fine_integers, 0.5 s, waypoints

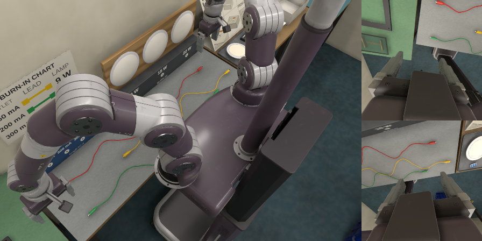R 370 -369 269, 0 0 -100, 0 -100 0, 94. L 265 484 275, 0 0 -100, 0 -100 0, 94. Base. Camera -132 469 1118, 32 -45 -84, -76 -65 6
37016,-36943,26928,31406,1,-55,9400,26477,48373,27478,31411,0,-51,9400,0,0,0

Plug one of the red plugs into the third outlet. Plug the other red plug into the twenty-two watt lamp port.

37971,-38051,26969,30883,-4129,365,5400,29338,47143,27450,31416,4073,273,5189,-6,0,1
